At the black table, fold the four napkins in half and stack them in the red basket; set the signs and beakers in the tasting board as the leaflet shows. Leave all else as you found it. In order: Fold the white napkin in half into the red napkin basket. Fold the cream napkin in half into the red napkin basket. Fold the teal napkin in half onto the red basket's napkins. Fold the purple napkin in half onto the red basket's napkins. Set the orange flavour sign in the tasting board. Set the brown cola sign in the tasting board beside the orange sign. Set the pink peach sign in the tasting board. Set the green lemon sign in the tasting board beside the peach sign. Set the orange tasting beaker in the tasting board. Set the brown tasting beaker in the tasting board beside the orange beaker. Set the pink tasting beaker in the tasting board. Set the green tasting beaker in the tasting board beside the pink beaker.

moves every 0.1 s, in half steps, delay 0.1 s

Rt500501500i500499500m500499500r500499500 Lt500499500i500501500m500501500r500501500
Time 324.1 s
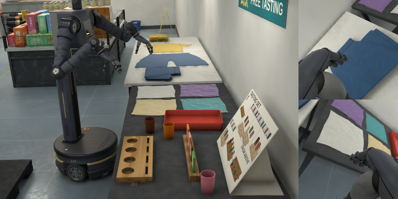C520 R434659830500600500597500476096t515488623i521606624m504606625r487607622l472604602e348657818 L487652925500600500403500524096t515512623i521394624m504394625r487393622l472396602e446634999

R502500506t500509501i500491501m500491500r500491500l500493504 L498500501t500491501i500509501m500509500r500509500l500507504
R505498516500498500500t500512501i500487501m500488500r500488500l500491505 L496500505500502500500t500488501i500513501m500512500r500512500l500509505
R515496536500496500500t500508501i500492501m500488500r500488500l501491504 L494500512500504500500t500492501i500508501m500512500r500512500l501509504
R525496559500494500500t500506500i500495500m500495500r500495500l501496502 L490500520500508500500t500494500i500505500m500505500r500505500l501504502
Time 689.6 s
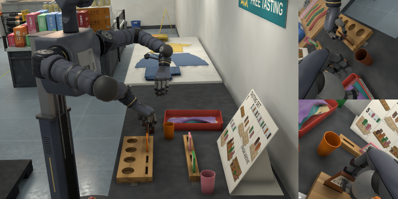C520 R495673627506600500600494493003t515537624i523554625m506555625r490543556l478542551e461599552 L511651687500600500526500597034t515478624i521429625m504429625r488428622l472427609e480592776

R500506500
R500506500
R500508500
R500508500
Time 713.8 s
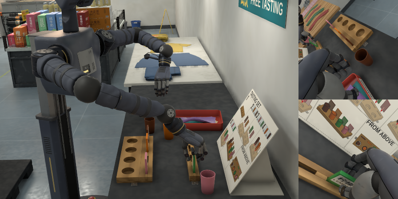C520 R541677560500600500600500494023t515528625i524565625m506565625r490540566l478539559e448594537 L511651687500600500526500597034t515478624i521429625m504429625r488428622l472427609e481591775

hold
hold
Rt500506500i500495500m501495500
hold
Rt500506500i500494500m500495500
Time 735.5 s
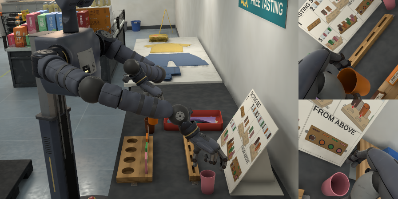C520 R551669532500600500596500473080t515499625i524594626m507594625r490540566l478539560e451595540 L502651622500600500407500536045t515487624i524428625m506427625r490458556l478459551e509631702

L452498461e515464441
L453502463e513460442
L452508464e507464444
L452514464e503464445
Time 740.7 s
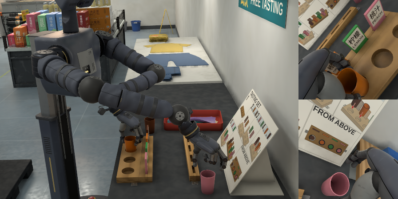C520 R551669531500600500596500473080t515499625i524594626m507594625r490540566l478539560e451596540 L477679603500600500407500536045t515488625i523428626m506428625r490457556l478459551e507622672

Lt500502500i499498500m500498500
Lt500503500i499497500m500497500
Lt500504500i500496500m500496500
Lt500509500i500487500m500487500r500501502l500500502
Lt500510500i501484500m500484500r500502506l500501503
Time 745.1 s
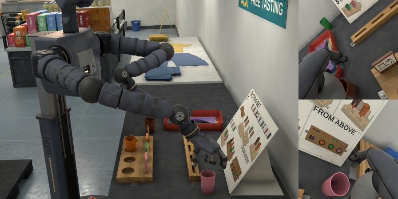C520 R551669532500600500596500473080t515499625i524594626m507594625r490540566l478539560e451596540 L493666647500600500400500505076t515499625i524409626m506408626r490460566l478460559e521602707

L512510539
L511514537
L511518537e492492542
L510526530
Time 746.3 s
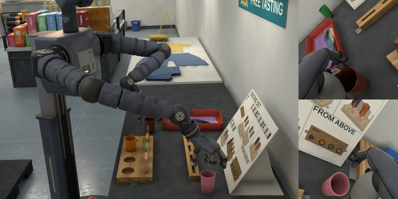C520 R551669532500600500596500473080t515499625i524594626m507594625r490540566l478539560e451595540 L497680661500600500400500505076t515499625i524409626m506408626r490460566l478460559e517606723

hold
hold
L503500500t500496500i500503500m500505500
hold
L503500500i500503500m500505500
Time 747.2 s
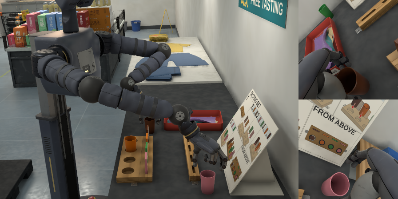C520 R551669532500600500596500473080t515499625i524594626m507594625r490540566l478539560e451595540 L498681661500600500400500505064t515494625i524414626m506416626r490460566l478460559e517606723

Lt500496500i500504500m500505500
Li500504500m500506500
Lt500496500i500504500m500506500
Lt500496500i500505500m500506500
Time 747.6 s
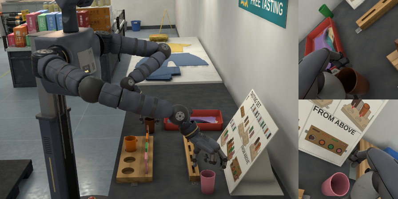C520 R551669532500600500596500473080t515499625i524594626m507594625r490540566l478539560e451595540 L498681661500600500400500505054t515490625i524418626m506423626r490460566l478460559e517606723

Lt500496500i500505500m500506500
Lt500501500i500505500m500501500
Li500506500m500500499
Li500506500
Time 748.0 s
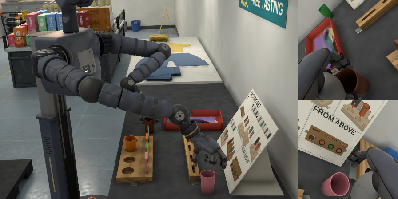C520 R551669532500600500596500473080t515499625i524594626m507594625r490540566l478539560e451595540 L498681661500600500400500505049t516489625i524425626m506426626r490460566l478460559e517606723

Li500506500
Lt500498500i500502500m500501500
Lt500492499i500502499m500503499r500500499l501500500
Lt500488499i499504499m500505499r500500497l501500498
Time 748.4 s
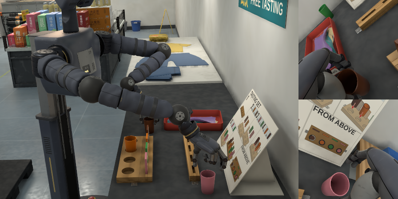C520 R551669532500600500596500473080t515499625i524594626m507594625r490540566l478539560e451595540 L498681661500600500400500505047t515490625i524429626m506427625r490460566l478460559e517606723

Lt501487499i499506499m500506499
Li499507499r500500497l501500497
Lt501487499i499508498m500507498r500500497
L500498500l500500498
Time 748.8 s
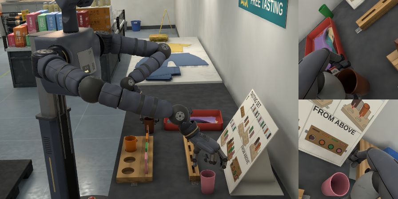C520 R551669532500600500596500473080t515499625i524594626m507594625r490540566l478539560e451595540 L498681661500600500400500505045t515488624i524429626m506428625r490460562l479460556e517606723

L500492500r500500497l500500498
L500486500e503488498
L500482500r500499497l500499498e505484496
L497482500
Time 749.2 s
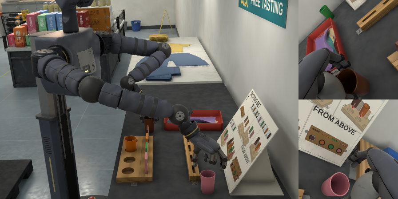C520 R551669532500600500596500473080t515499625i524594626m507594625r490540566l478539560e451595540 L498679661500600500400500505044t515488625i523430625m506428625r490460559l479460554e518605723

L497480500r500499498l500499498
L498478497
L493474491
L485472484r500499499l500499499
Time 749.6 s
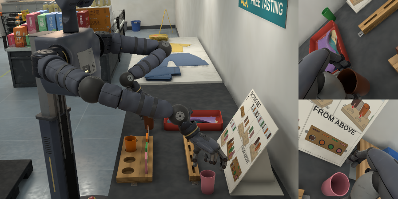C520 R551669532500600500596500473080t515499625i524594626m507594625r490540566l478539560e451595540 L497674660500600500400500505044t515488625i523430625m506428625r490459557l478459552e518603723

L477474477
L474480472
L470486468500502500500i500507499r499498499e506510442
L465490464500504500500e503512432
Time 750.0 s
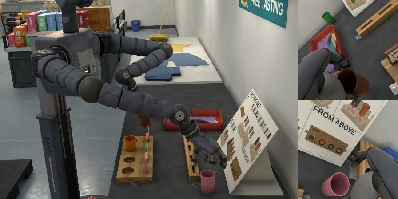C520 R551669531500600500596500473080t515499625i524594626m507594625r490540566l478539560e451595540 L492669655500600500400500506044t515488625i523430625m506428625r490458556l478458551e519603716

L461492459500504500500e503510425
L463496455500504500500e501496413
L468498452500504500500e500484412
L471498452500504500500e498480418
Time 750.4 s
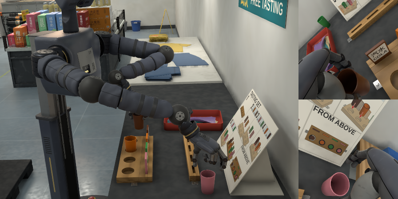C520 R551669532500600500596500473080t515499625i524594626m507594625r490540566l478539560e451595540 L484668646500600500400500509044t515488625i524430626m506428625r490457556l478458551e520605700

L476500453500504500500e493488432
L479502453500504500500
L484502457500504500500
L488504459500506500500
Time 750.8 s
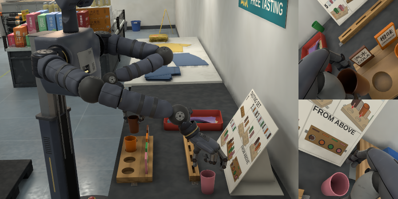C520 R551669531500600500596500473080t515499625i524594626m507594625r490540566l478539560e451595540 L479668636500600500401500511044t515488625i524430626m506428625r490457556l478458551e518603684

L492506463
L494508466498504501500
L496508472498504501500
L497508480e495498484
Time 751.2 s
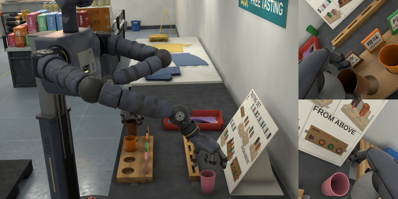C520 R551669531500600500596500473080t515499625i524594626m507594625r490540566l478539560e451595540 L477670628500600500401500515044t515488625i524430626m506428625r490457556l478458551e516605678

L499508486500502500500
L501508492
L500506497
hold
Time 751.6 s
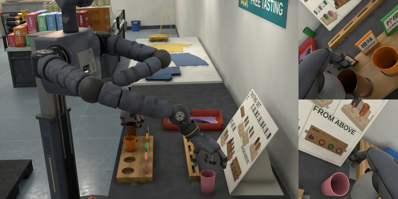C520 R551669531500600500596500473080t515499625i524594626m507594625r490540566l478539560e451595540 L477671625500600500401500516044t515488625i524430626m506428625r490457556l478458551e515604675

hold
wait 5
L498502501
L498506501
L500508500
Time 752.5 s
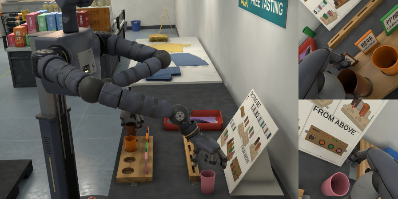C520 R551669531500600500596500473080t515499625i524594626m507594625r490540566l478539560e451595540 L477672626500600500401500516044t515488625i524430626m506428625r490457556l478458551e515605675

L500508500
L500508500
L500508500
L500508500
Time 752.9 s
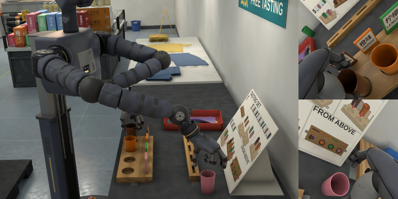C520 R551669531500600500596500473080t515499625i524594626m507594625r490540566l478539560e451595540 L477674626500600500401500516044t515488625i524430626m506428625r490457556l478458551e515606676

L500508500
L500510500
L498510501
L500508503
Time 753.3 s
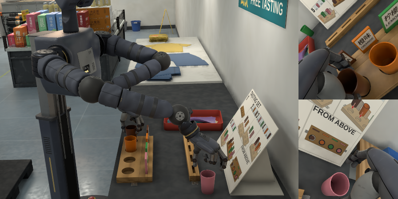C520 R551669531500600500596500473080t515499625i524594626m507594625r490540566l478539560e451595540 L477676626500600500401500516044t515488625i524430626m506428625r490457556l478458551e514607676

L500508500t502486499
L500508500
L500506500
L500506500
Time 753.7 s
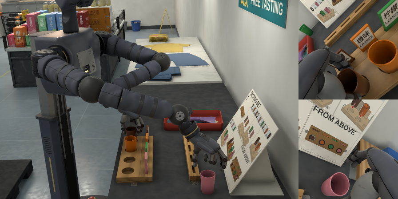C520 R551669531500600500596500473080t515499625i524594626m507594625r490540566l478539560e451595540 L477678626500600500401500516044t516488625i524430626m506428625r490457556l478458551e514608676

L500506500
L498504501
L498504501
L500504500
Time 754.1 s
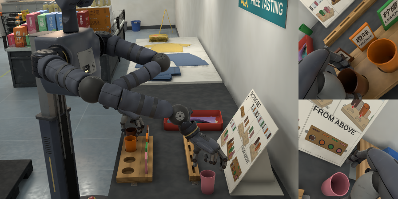C520 R551669531500600500596500473080t515499625i524594626m507594625r490540566l478539560e451595540 L477679626500600500401500516044t517488625i524430626m506428625r490457556l478458551e514609676

L500504500
L500506500
hold
L498506501
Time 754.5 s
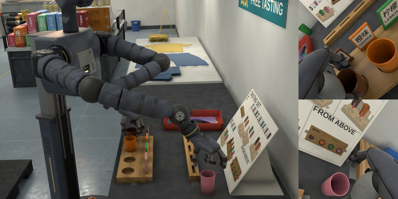C520 R551669532500600500596500473080t515499625i524594626m507594625r490540566l478539560e451595540 L477679626500600500401500516044t517488625i524430626m506428625r490457556l478458551e514609676

L498500501
hold
L500500500t500487498i498507498m500506499
hold
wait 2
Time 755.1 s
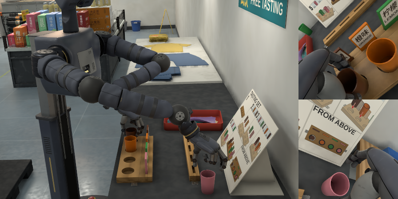C520 R551669532500600500596500473080t515499625i524594626m507594625r490540566l478539560e451595540 L477679626500600500401500516044t517488624i524430625m506428625r490457556l478458551e514609676

Lt500493500i500504500m500503500
Lt500500501i501500500m500500501
Lt500501500i500499500m500499500
Lt500502500i500497500m500497500
Lt500503499i499496500m500496499
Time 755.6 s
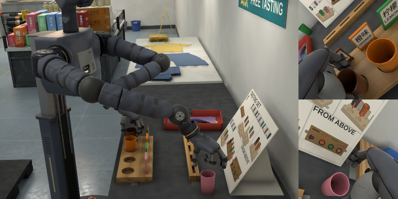C520 R551669531500600500596500473080t515499625i524594626m507594625r490540566l478539560e451595540 L477679626500600500401500516047t516490625i524428626m506427626r490457556l478458551e514609676

Lt500507500i500488500m500489500r500501502l500501501
Lt499511500i500483500m500484500r501504503l501502505
Lt499506500r500501505l500501503
Lt499500500r500501503l501502503
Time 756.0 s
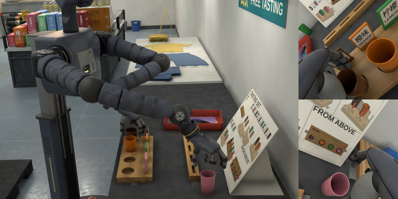C520 R551669531500600500596500473080t515499625i524594626m507594625r490540566l478539560e451595540 L477679626500600500401500516071t516499625i524413626m506413626r490460558l478460554e514609676

Lr500499505l501502503
hold
Lr500499503
Lr500500502l500500502
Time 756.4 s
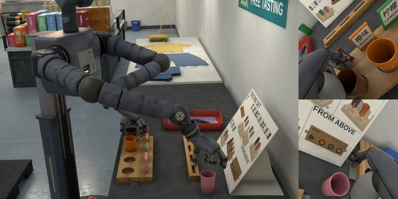C520 R551669531500600500596500473080t515499625i524594626m507594625r490540566l478539560e451595540 L477679626500600500401500516073t515497625i524410626m506409626r490459564l479462557e514609676

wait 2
L500496500r500501501l500499501
L500490500
L498482501
R500500500 L498476501
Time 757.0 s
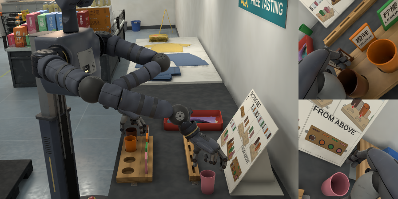C520 R551669531500600500596500473080t515499625i524594626m507594625r490540566l478539560e451595540 L477678626500600500401500516073t515497625i524410626m506409626r490460566l478461559e514609676

R500502500500502500500 L500466500
L501458502
R500502500 L507450502
R500504500 L516446505e513462513
